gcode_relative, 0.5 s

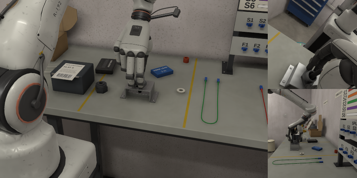R 548 -93 925, 0 -1 -100, -100 -4 0, 35, tips 16 38 176, 34 94 178, 9 94 178, -14 60 84, -31 58 75. Camera -302 -379 1418, 81 29 -51, 34 -94 0

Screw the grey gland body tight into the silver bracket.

G91 G1 X0.1 Y0.2 Z0.0 A0.0 B0.0 C0.0 S56.4
M100 (thumb) 4.2 -9.5 1.1
M100 (index) 0.0 10.0 -0.1
M100 (middle) 0.0 9.3 -0.1
M100 (ring) 0.5 -2.6 9.0
M100 (little) 0.3 -1.6 7.5
